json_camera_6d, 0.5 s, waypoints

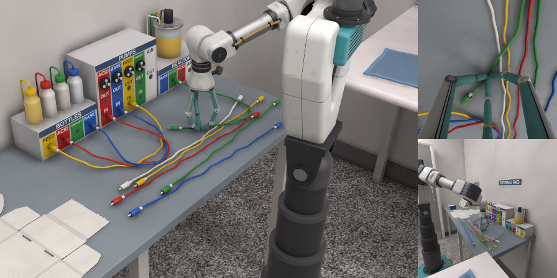R -29 -39 1871, -3 83 55, 30 54 -79, 5, tips 0 -7 200, 9 7 200, -8 6 200. Base. Camera 1795, 3 -83 -55
{"arm": {"position": [-0.029, -0.039, 1.871], "rotation": [0.955, -0.139, 0.264, 0.296, 0.535, -0.791], "gripper": 0.005, "thumb": [0.000, -0.007, 0.200], "index": [0.009, 0.007, 0.200], "middle": [-0.008, 0.006, 0.200]}, "base": [0.000, 0.000, 0.000]}

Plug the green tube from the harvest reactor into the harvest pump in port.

{"arm": {"position": [-0.026, -0.041, 1.871], "rotation": [0.949, -0.148, 0.278, 0.313, 0.531, -0.787], "gripper": 0.028, "thumb": [0.000, -0.019, 0.199], "index": [0.017, 0.010, 0.199], "middle": [-0.017, 0.010, 0.199]}, "base": [0.000, 0.000, 0.000]}
